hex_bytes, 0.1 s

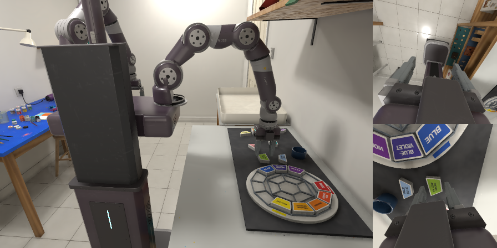R 318 474 794, -1 100 0, -100 -1 5, 49. L -297 319 1101, 0 100 0, 99 0 -11, 94. Base. Camera 1342, -1 38 92, 100 4 0

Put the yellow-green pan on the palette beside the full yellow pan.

8028018428008008007B5800800800800800800000800800800
